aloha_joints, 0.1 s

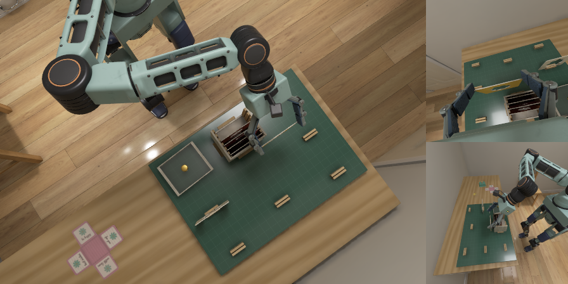R joints 53 76 96 117 67 -78 78, 621 19 243, 63 -9 -77, -15 -99 0, 119. Torso joints 409. Base. Camera 597 -192 1070, -10 9 -99, 69 73 0
[0.926, 1.318, 1.680, 2.044, 1.175, -1.370, 1.360, 0.87, 0.409, 0.000, 0.000, 0.000]

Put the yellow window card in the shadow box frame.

[1.055, 1.317, 1.727, 2.204, 1.202, -1.390, 1.392, 0.85, 0.410, 0.000, 0.000, 0.000]
